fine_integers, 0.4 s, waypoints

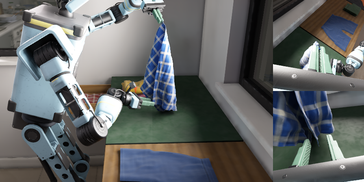R 457 -4 900, 90 32 -29, 34 -94 0, 37. L 507 76 1302, 33 -69 -64, -91 -42 0, 2. Base. Camera 328 -1394 1533, 4 92 -38, 100 -4 0
45696,-406,89991,-23364,-4055,-17379,3738,50672,7572,130188,21064,-13398,9856,243,0,0,0

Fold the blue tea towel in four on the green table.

48381,497,89098,-23373,-4069,-17358,3438,50658,7561,130214,21056,-13398,9861,523,-8,9,1
